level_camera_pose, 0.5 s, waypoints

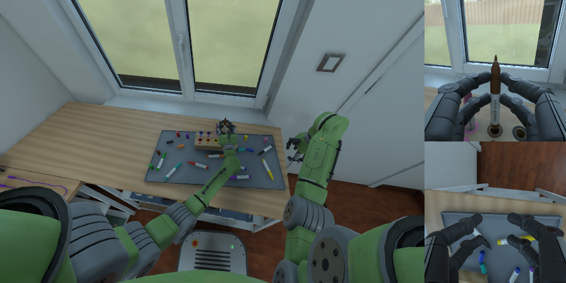R 393 599 385, 1 98 21, -7 21 -98, 34, tips 18 -25 146, 18 25 147, -18 25 147, -18 -25 147. L 70 584 560, -6 -1 100, 100 1 6, 9, tips 18 13 146, 18 -13 147, -18 -12 146, -18 13 146. Base. Camera 732, 0 80 60, 100 0 0
R598650346501598521493521402034t500500500i500500500m500500500r500500500 L518646390494499600600501506009t500500500i500500500m500500500r500500500 B500500500

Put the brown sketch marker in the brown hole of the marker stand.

R598650346501598521493521402035t500499500 L518649390493500600600501507000t500484492i500525487m500524488r500477489
